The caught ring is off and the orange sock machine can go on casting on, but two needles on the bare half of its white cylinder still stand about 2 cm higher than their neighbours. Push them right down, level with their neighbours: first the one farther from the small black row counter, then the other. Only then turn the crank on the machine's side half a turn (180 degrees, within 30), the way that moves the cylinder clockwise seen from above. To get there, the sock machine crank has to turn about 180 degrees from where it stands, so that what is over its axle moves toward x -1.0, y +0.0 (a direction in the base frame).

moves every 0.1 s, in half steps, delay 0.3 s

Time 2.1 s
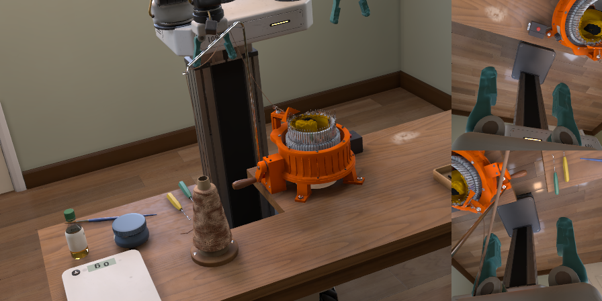C527 R479623610500600500406500465072e457529674 L563618647500600500406500465072e540527712

R500498502 L500498502
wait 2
L498500502500500500460
L494504494500500500460
L491510484500500500460
L484520463500500500467
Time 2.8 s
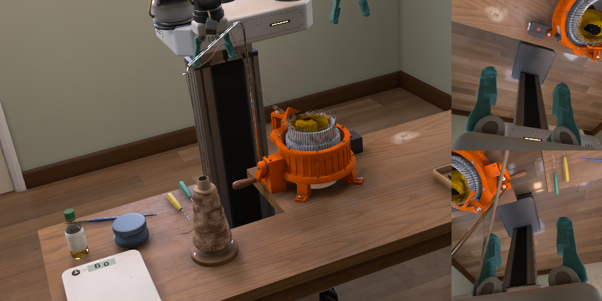C527 R479622610500600500406500465072e457529674 L563618647500600500406500465072e540527712

L477532445
L468542426
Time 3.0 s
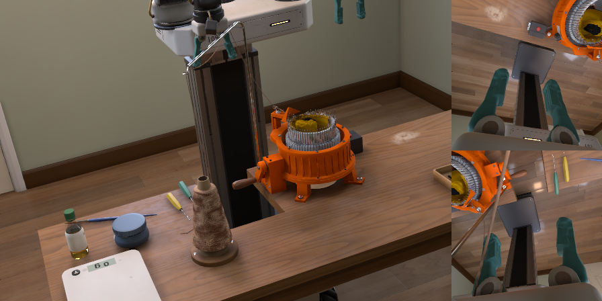C527 R479622610500600500406500465072e457529674 L562618646500600500406500465033e540527711

L462548416
L458552410
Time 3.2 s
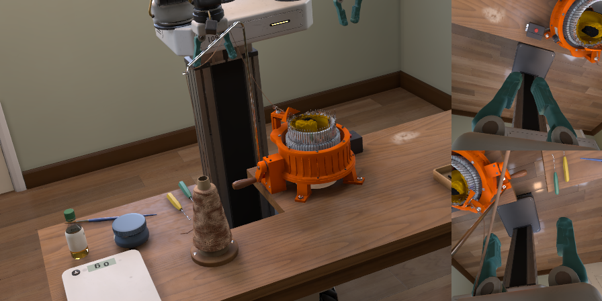C527 R479622611500600500406500465072e457529674 L561620643500600501406500465003e541528708

L459552408
L459552408
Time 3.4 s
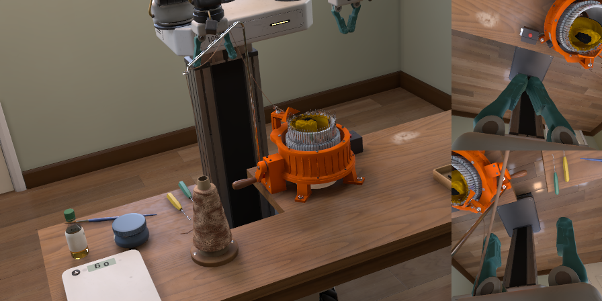C527 R479622610500600500406500465072e457529674 L558624636500600501406500465000e542531701

L458552410
L460558412
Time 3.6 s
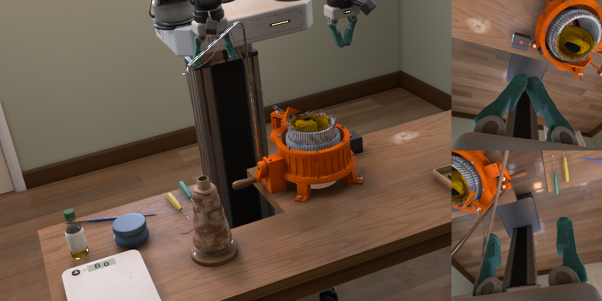C527 R479623610500600500406500465072e457529674 L553631625500600501406500465000e542538688

L464562418
L469566432
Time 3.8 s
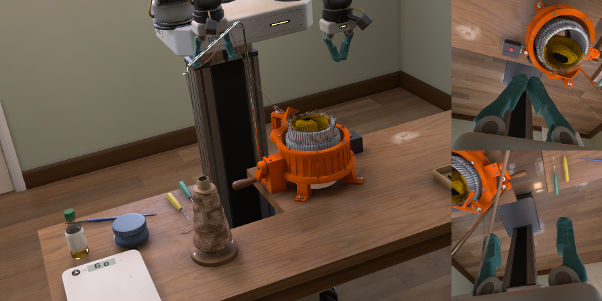C527 R479623610500600500406500465072e457529674 L549636616500600501406500465000e541545680

L478564453
L487552475
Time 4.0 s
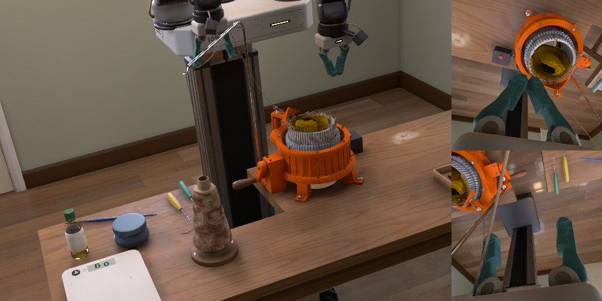C527 R479623610500600500406500465072e457529674 L546640609500600502406500465000e540548676

L496534492
L500514500
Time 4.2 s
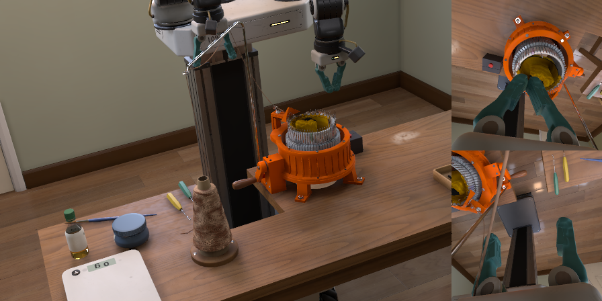C527 R479623610500600500406500465072e457529674 L543647602500600502406501465000e539557670

hold
hold
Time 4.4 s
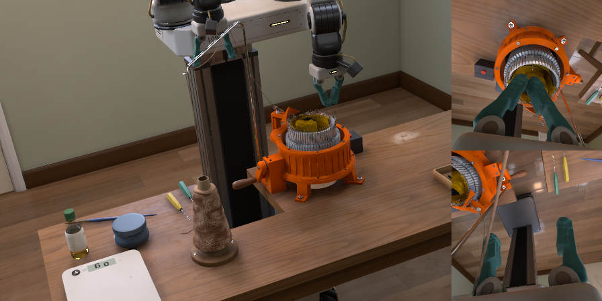C527 R479623610500600500406500465072e457529674 L542653598500600501406501465000e539562667

hold
L500500502
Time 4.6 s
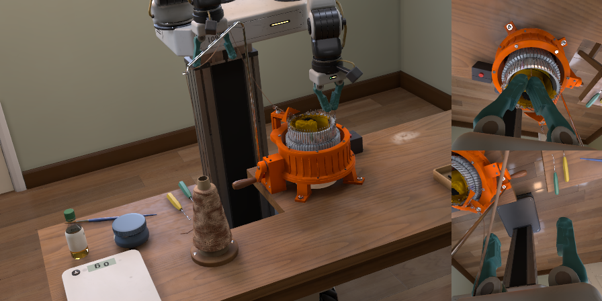C527 R479623610500600500406500465072e457529674 L541655598500600501406500465000e539563666

L502504502
L502510502
L502516500
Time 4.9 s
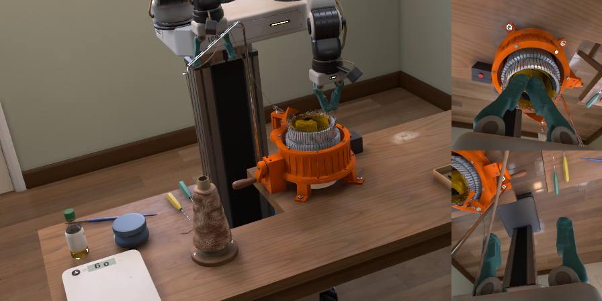C527 R479623610500600500406500465072e457529674 L541655598500600500406500465000e539563666

L502522500
L502526502
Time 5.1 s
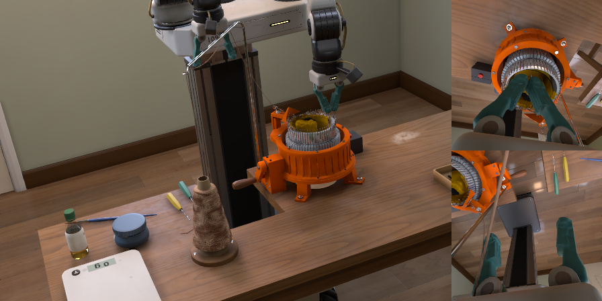C527 R479623610500600500406500465072e457529674 L542656598500600500406500465000e539563666

L502526504
L500524502
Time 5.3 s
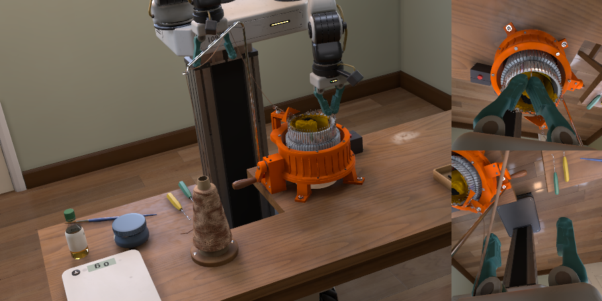C527 R479622610500600500406500465072e457529674 L542658598500600500406500465000e539565666

L500520502
L500514502
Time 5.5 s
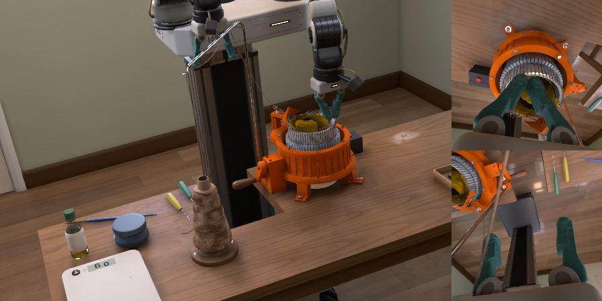C527 R479623610500600500406500465072e457529674 L542661598500600501406500465000e539566665

hold
hold
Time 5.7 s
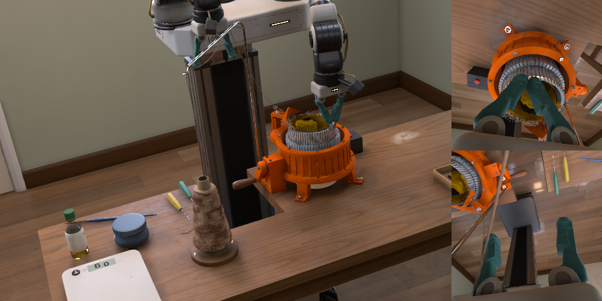C527 R479623610500600500406500465072e457529674 L542664598500600501406500465000e539569664

hold
hold
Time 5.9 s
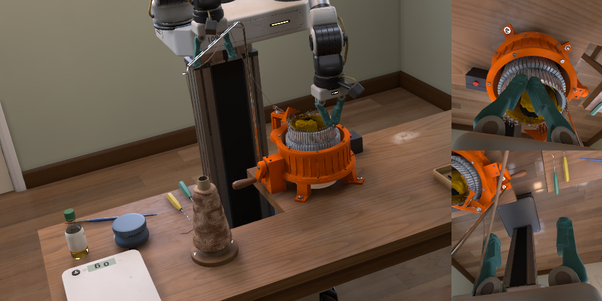C527 R479623610500600500406500465072e457529674 L542664598500600500406500465000e539569664

hold
L500496504
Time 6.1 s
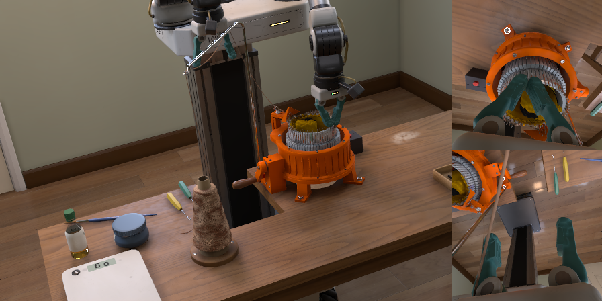C527 R479623610500600500406500465072e457529674 L542664598500600500406500465000e539569664

hold
hold
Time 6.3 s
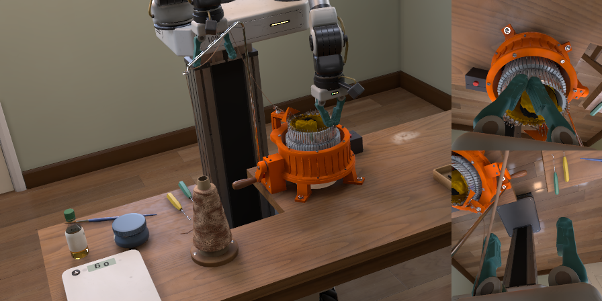C527 R479623610500600500406500465072e457529674 L542664598500600500406500465000e539569664

L500498504
hold
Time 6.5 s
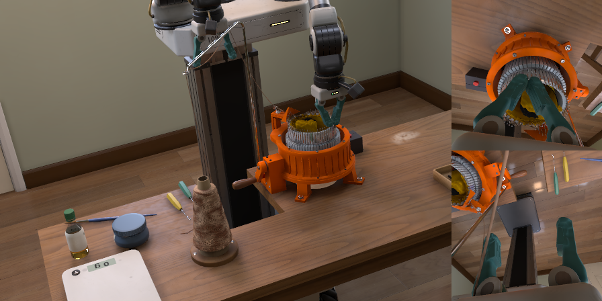C527 R479623610500600500406500465072e457529674 L542664598500600500406500465000e539569664

hold
L500488502
L502476504
L502454508
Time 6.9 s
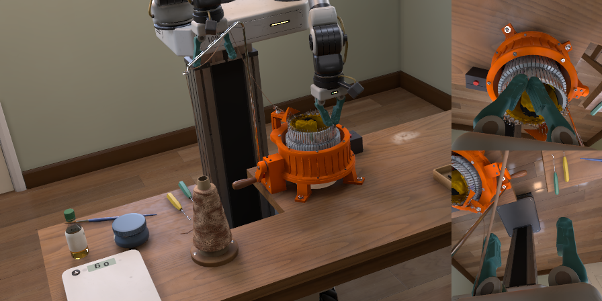C527 R479623610500600500406500465072e457529674 L542664598500600500406500465000e539569664

L503442518
L508454538
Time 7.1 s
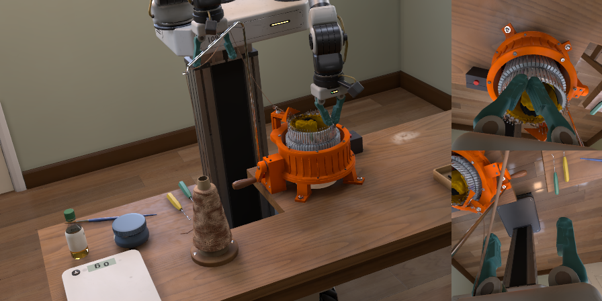C527 R479623610500600500406500465072e457529674 L542663598500600500406500465000e539568664

L513482555
L510512545
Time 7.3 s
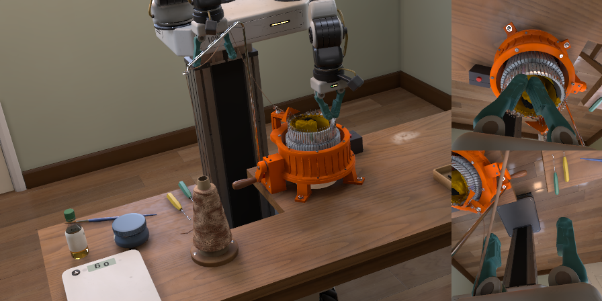C527 R479623610500600500406500465072e457529674 L542658599500600500406500465000e539566665

L505530522
L502538506
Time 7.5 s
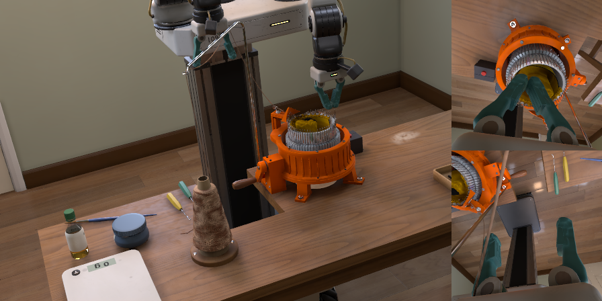C527 R479623610500600500406500465072e457529674 L543655603500600500406500465000e539560668

L500534502
L500526502
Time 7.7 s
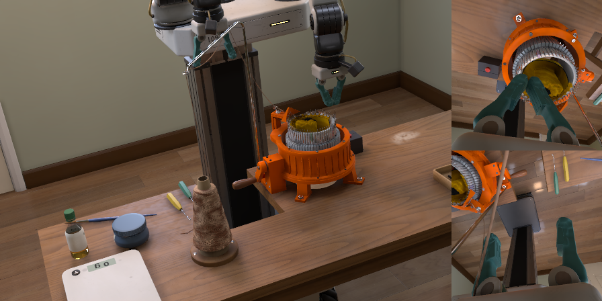C527 R479622611500600500406500465072e457529674 L544657607500600500406500465000e540558669

L500520504
L500512504
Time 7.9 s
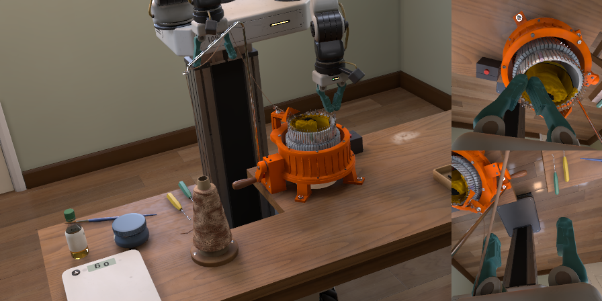C527 R479623610500600500406500465072e457529674 L544660607500600500406500465000e540559669

L500504502
hold
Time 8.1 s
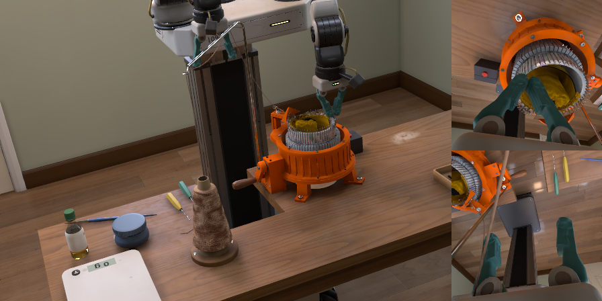C527 R479623610500600500406500465072e457529674 L544663607500600501406500465000e540560668

hold
hold
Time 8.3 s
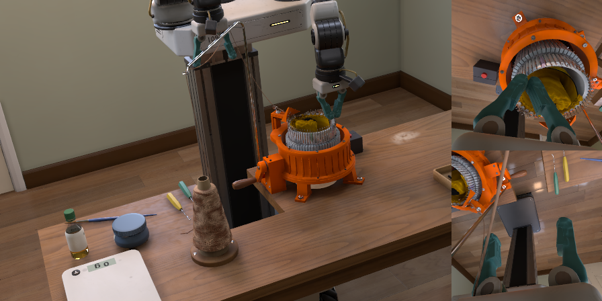C527 R479622610500600500406500465072e457529674 L544664607500600500406500465000e540561667

R490500503498496500500 L500490502
R476504505498492498476 L500480504
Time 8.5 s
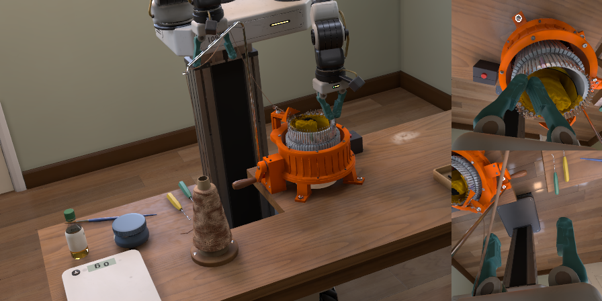C527 R479623610500600500406500465072e457529674 L544664607500600500406500465000e540562667

R454512506496484498500 L500460504
R440524507494476496500 L504442506498500500540
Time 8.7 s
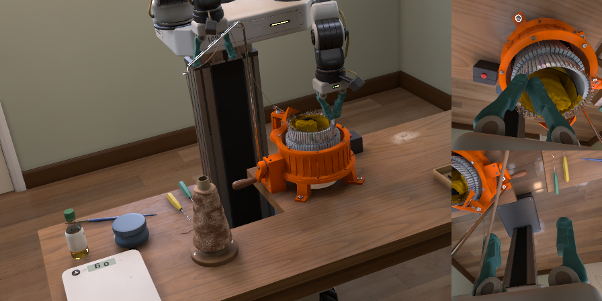C527 R479623610500600500406500465072e457529674 L544664607500600500406500465000e540562667

R438542503492468496500 L513426513500500500540
R448554499492464494500 L523420523500500500540
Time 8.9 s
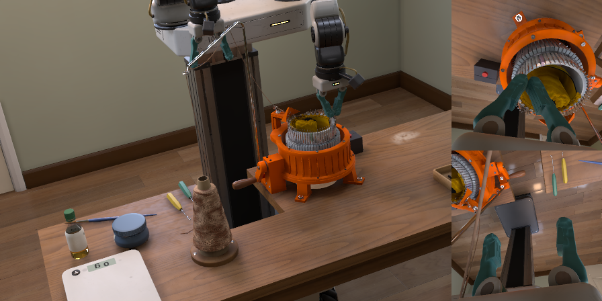C527 R476623611501600499407501462072e456529675 L544662607500600500406500465000e540560668

R466554496492462494500 L529428527500500500540
R482548497490462494500 L529440527500500500540
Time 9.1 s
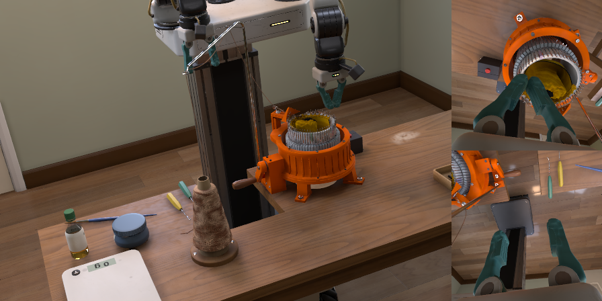C527 R469626611503600497411501454048e455528675 L544656608500600500406500466000e540557670

R496544496490462494500 L523460523502500500533
R502548494490460494500 L515474517
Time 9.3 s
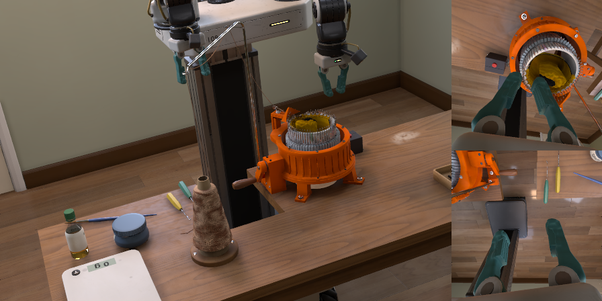C527 R464632611505600496418502443048e453529673 L547648610500600499406500465026e541552673

R506550492490460494500 L506488508
R508554490490462494500
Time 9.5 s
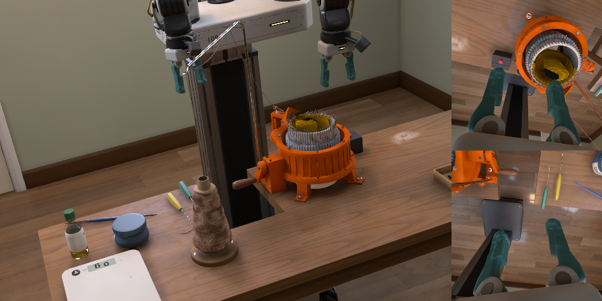C527 R463637610508599493426502432048e452530670 L549642612500600499406500466058e542547677

R514558491490462494500
R520560491490462494500
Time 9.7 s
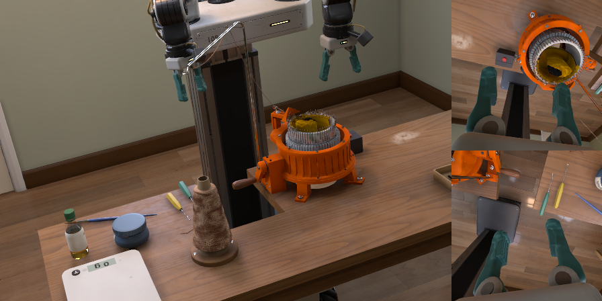C527 R463642609511599492436501423048e451532667 L551641614500600500406500466072e542546679

R524564491490460492500
R525566489490460492500
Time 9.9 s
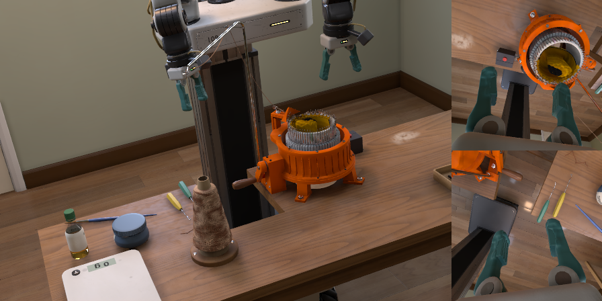C527 R464648608515598491447500415048e449534662 L551640613500600500406500466072e542545679

R525568487490460494500
R527568487490462494500
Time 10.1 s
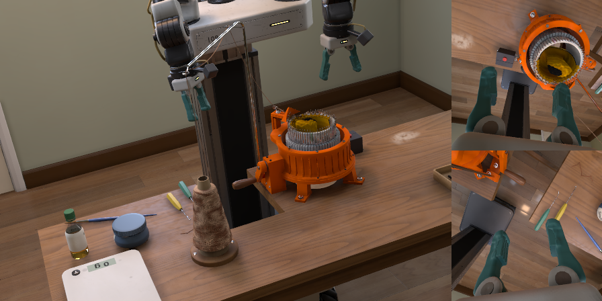C527 R466654607518598490459499409048e446538657 L551640613500600500406500466072e542545679

R527566487490462494500
R527566489490462492500 L502498504
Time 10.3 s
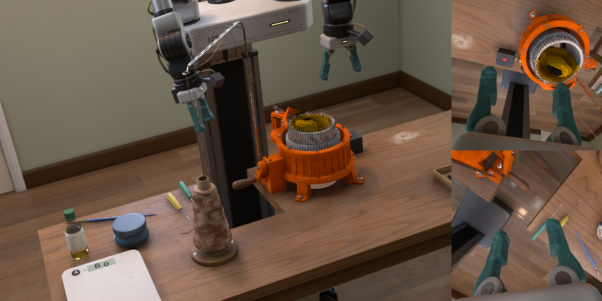C527 R469661606522597490472497404048e443543651 L551640613500600500406500466072e542545679

R525564489490462492500
R526562491490462494500
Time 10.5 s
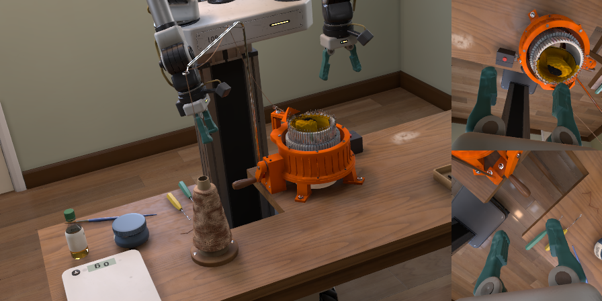C527 R472670604526596491488494401048e440552644 L551640613500600500406500466072e542545679

R526562491490464494500
R528566493492466494500
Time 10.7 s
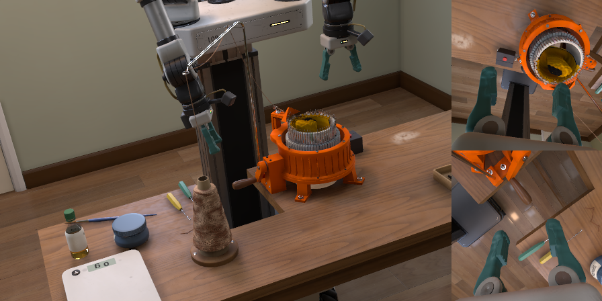C527 R474676602530595492501491400048e437559639 L551640614500600500406500466072e542545679

R532576496492468494500
R536584496492470496500
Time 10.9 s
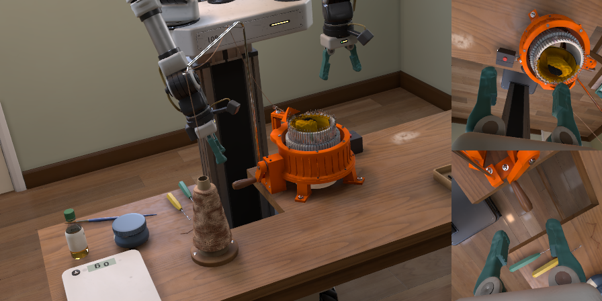C527 R476681602532594493511489401048e436562638 L551640614500600500406500466072e542545679

R534578498494478496500
R528564499496488498500
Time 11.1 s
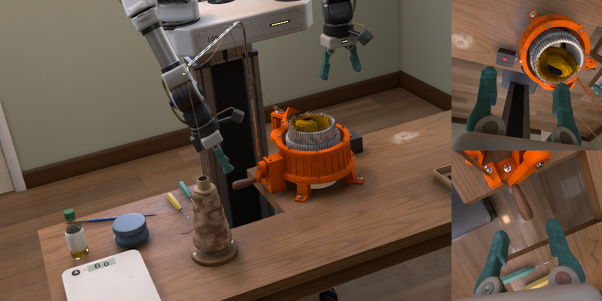C527 R479688601535593495522486403048e435569635 L551640614500600500406500466072e542545679

R520546501498496500500
R514530503
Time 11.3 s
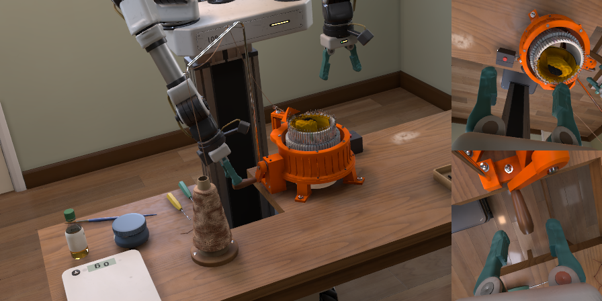C527 R482697600537593496531484406048e435579632 L551640614500600500406500466072e542545679

R508514502
R504504502
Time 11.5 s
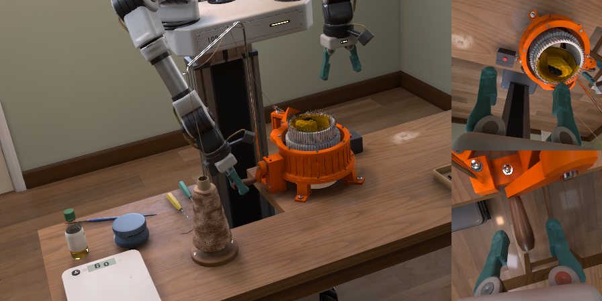C527 R485703600538592497534483408048e436586631 L551640613500600500406500466072e542545679

hold
hold
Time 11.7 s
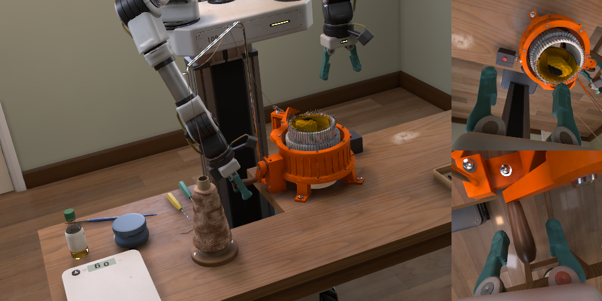C527 R486706600538593497534483408048e438589630 L551640614500600500406500466072e542545679

hold
hold
hold
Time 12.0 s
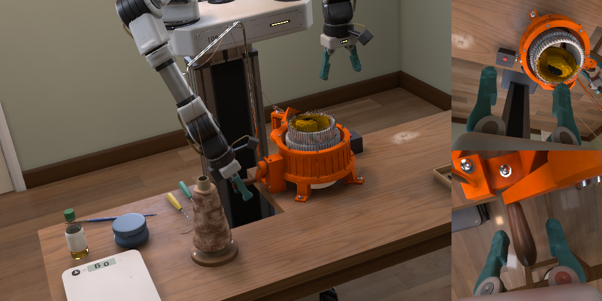C527 R486706600538593497534483408048e438590630 L551640614500600500406500466072e542545679

R502496502
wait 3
R500498502500500500464
